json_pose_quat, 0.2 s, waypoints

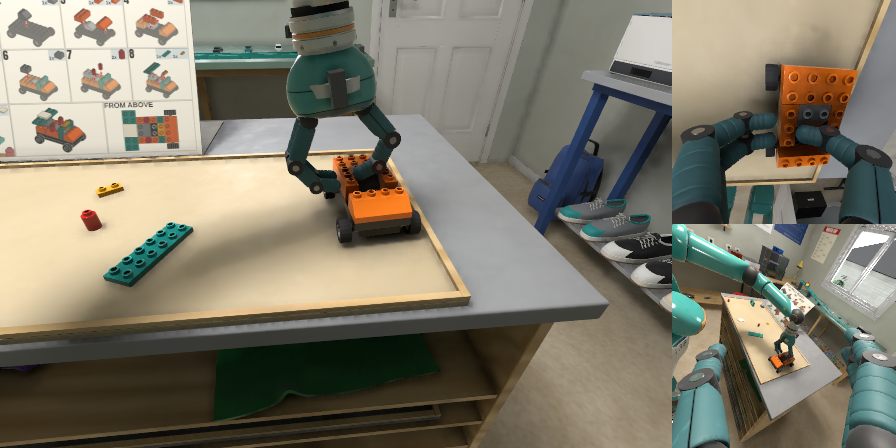R 289 -242 408, 45 86 -23, 84 -33 43, 126, tips 0 -75 146, 12 74 147, -12 74 147. L 540 27 51, 1 -15 -99, 29 -95 14, 19, tips 0 21 128, 12 -15 131, -12 -16 131. Base. Head 5 35. Camera 195 8 239, 81 7 -58, 9 -100 0
{"right": {"position": [0.289, -0.242, 0.408], "rotation": [0.191, -0.563, -0.547, -0.589], "gripper": 0.126, "thumb": [0.000, -0.075, 0.146], "index": [0.012, 0.074, 0.147], "middle": [-0.012, 0.074, 0.147]}, "left": {"position": [0.540, 0.027, 0.051], "rotation": [0.073, 0.986, 0.147, -0.005], "gripper": 0.019, "thumb": [0.000, 0.021, 0.128], "index": [0.012, -0.015, 0.131], "middle": [-0.012, -0.016, 0.131]}, "base": [0.000, 0.000, 0.000], "head": [0.090, 0.619]}

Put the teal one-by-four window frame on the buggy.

{"right": {"position": [0.290, -0.242, 0.407]}, "left": {"gripper": 0.020, "thumb": [0.000, 0.019, 0.129], "index": [0.012, -0.017, 0.131], "middle": [-0.012, -0.018, 0.130]}}
